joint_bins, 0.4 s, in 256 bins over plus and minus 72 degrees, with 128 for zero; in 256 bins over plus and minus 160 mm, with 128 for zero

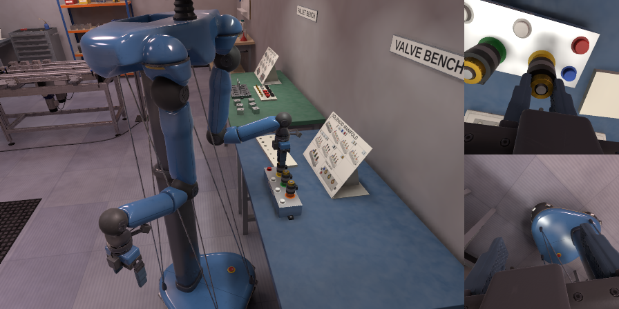R joints 97 -7 120 0 -113 0, 43 -514 152, 0 0 -100, -99 12 0, 94. L joints 21 -16 126 0 -110 -167, 311 305 141, 0 1 -100, -55 83 0, 27. Torso joints 845. Base. Camera 603 -958 959, -34 78 -52, 92 38 -3

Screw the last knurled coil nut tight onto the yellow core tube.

128 128 128 128 128 128 255 128 128 128 128 128 127 103 128 128 128 128
